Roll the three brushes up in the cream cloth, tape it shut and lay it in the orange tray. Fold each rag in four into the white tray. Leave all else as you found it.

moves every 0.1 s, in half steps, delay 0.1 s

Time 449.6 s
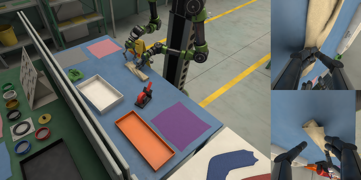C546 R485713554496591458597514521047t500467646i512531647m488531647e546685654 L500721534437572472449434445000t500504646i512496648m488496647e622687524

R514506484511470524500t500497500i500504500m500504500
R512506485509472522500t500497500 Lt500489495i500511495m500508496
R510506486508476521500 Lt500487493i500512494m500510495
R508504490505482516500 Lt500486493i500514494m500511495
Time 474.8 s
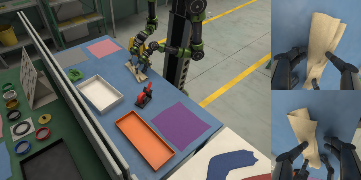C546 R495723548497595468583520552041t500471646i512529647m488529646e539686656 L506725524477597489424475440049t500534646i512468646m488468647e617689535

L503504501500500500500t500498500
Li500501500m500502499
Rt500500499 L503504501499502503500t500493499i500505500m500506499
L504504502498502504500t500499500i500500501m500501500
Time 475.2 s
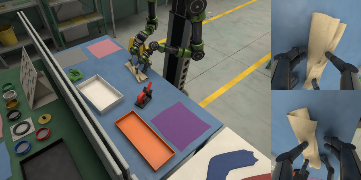C546 R496723548497595468583520552041t500471646i512529647m488529646e539686656 L506725524476596489424474440048t500533645i512468646m488469647e618689535

L506504501496502505500t500494499i500504500m500504500
L507504503496500505500t500498500i500502500m500502500
L508504502496500505500t500496500
L508504502496500505500t500492499i500506499m500506499
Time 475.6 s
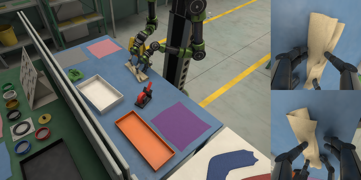C546 R495723548497595469583520552041t500471645i512529647m488529646e539686656 L507725524473595487425471441042t500531645i512472646m488472646e620688534

Rt500500501 L508504502496500505500t500485496i500511497m500510497
L507504503494500506500t500483495i500513497m500512497
L507504503494500506500t500485496i500511498m500511498
L507506503494500506500t500489497i500509498
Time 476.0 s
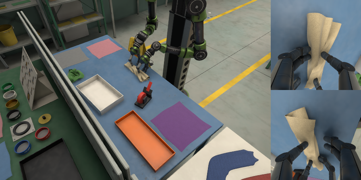C546 R496723548497595469583520552041t500471646i512529647m488529646e539686656 L508725524470594484426466442023t500521642i512479645m488482644e622687533

L506506501496500505500t500491498i500509498m500507499
Rt500499500 L506506501496500505500t500495500i500507499m500504500
L504506500498500504500t500496500
Lt500497501i500504500
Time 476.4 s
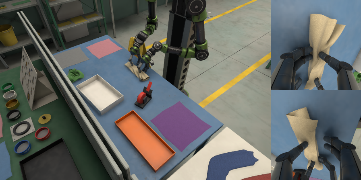C546 R496723548497595469583520552041t500471646i512529647m488529646e539686656 L508725524466592481427462443015t500516642i512483645m488485645e625687532

Lt500499501i500502500m500501500
L500506500500500500500t500501501i500501500
Rt500501500 Lt500501501m500500501
Lt500502502i500500501m500499501
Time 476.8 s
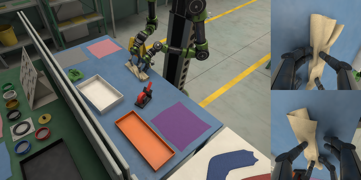C546 R496723548497595469583520552042t500470646i512529647m488529646e539686656 L509725524465592481428461443015t500517643i512484645m488485645e625686531

Li500499501
Lt500501501m500499500
Li500501500
hold
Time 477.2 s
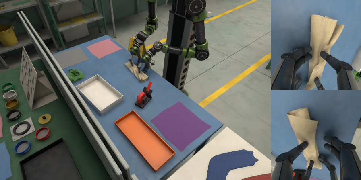C546 R496723548497595469583520552041t500471646i512529647m488529646e539686656 L508725524465592481428461443021t500520645i512481647m488483646e625686531

hold
L502506499t500499500
hold
hold
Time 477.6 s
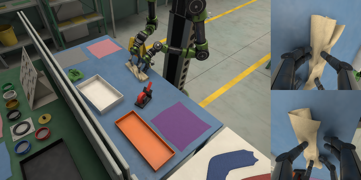C546 R496723548497595469583520552041t500471646i512529647m488529646e539686656 L508725524465592481428461443022t500521645i512481647m488482646e625686531

Li500501500
Lt500499500
hold
hold
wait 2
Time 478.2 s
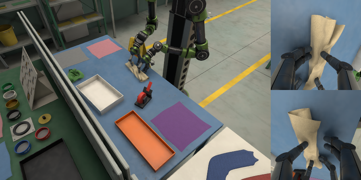C546 R496723548497595469583520552041t500471646i512529647m488529646e539686656 L508725524465592481428461443022t500521645i512481647m488482646e626686531

hold
hold
hold
hold
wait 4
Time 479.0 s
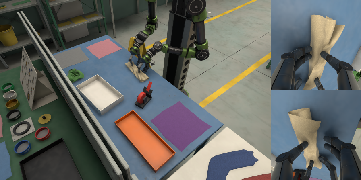C546 R496723548497595469583520552041t500471646i512529647m488529646e539686656 L508725524465592481428461443022t500521645i512481647m488482646e626686531

hold
hold
L502504499
L504492495501496497500
L506478491501492494500
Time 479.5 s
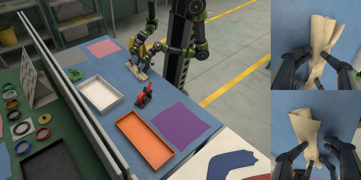C546 R496723548497595469583520552041t500471646i512529647m488529646e539686656 L508725524465592481428461443022t500521645i512481647m488482646e626686531

L509464487500488493500t500500501i500499499m500499500
L512458485502486492500t500503501i500497500m500496501
L514458484502482492500t500504500i500495500m500495500
L513460483501480490500m500495500
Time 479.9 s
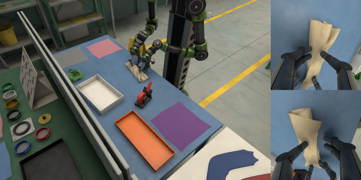C546 R495723548497595469583520552041t500471646i512529647m488529646e539686656 L510720522469593479430463439023t500521646i512481646m488481646e624687532

L514460481501478490500t500503500i500496500
L512462481504478491500m500498500
L510476486512474497500
L505490492522472505500
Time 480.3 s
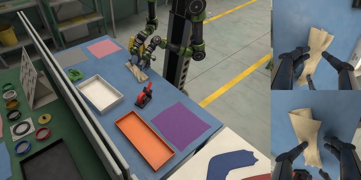C546 R495723548497595469583520552041t500471646i512529647m488529646e539686656 L512714519477595477436468430031t500525646i512477647m488477646e619688533

L502498496527468513500
L501502497530466517500m500499500
L501502497530466517500
L498500497530466517500
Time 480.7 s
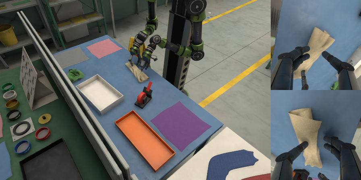C546 R495723548497595469583520552041t500471646i512529647m488529646e539686656 L513713518475596487451476416032t500525646i512476647m488476646e617689535

L498498497530466517500
L497496495530464517500
L497494492528464518500
L499494491528464518500
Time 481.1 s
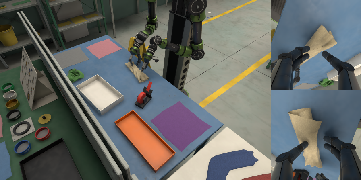C546 R495723548497595469583520552041t500471646i512529647m488529646e539686656 L512712518467594498471488405032t500525646i512476647m488476646e618689537

L498494489528464518500
L498492489527464516500t500501500
L497490488527462516500
L496488486525462517500
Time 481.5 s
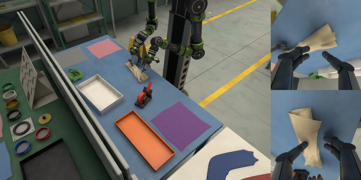C546 R495723548497595469583520552041t500471646i512529647m488529646e539686656 L511711516457590505493503400032t500525646i512476647m488476646e618689538

L497490483525462517500
L498488482525462517500
L500488481525462517500
L501488478524462516500
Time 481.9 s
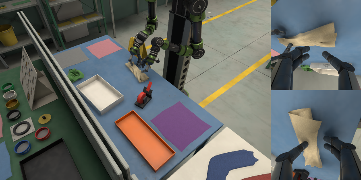C546 R495723548497595469583520552041t500471646i512529647m488529646e539686656 L510710514447585507512516402033t500526646i512476647m488476646e618689540

L501488478522460517500
L502486477522460517500i500499500m500499500
L503486475522460517500
L505486473522460517500
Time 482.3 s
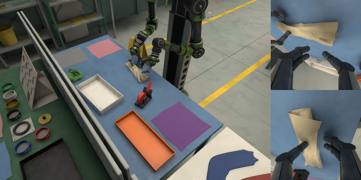C546 R495723548497595469583520552041t500471646i512529647m488529646e539686656 L510707510436577505534534412033t500526646i512476647m488476646e618688542

L505486471521460515500
L506486472521460515500
L508488471521460515500
L510488470521458515500
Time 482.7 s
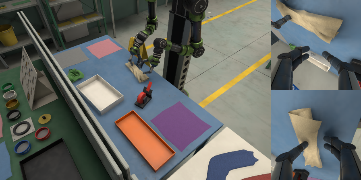C546 R495723548497595469583520552041t500471646i512529647m488529646e539686656 L511705505429570499549548427034t500526646i512475647m488475646e618688544

L511488469521458515500
L515488467521458515500
L515488467520458513500
L517490468520458513500
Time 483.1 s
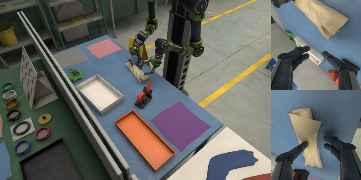C546 R495723548497595469583520552041t500471646i512529647m488529646e539686656 L512703499424564489559561448034t500526646i512475647m488475646e618688546

L519490467520458513500
L522492467520458513500
L524492466519456512500
L525492468519456512500
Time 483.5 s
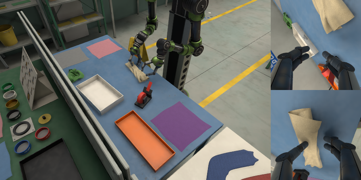C546 R495723548497595469583520552041t500471646i512529647m488529646e539686656 L515701494423560479564570469034t500526646i512475647m488475646e617688548

L527492468519456512500
L529492467519458512500t500501500i500499500
L533494470519456512500
L533496470518456510500
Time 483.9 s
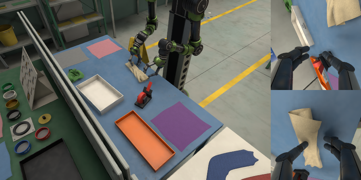C546 R495723548497595469583520552041t500471646i512529647m488529646e539686656 L520700487427558464563578497034t500526646i512475647m488475646e616688550

L535498473518456510500
L535498473518456510500
L536498475518458510500
L537498476517460508500
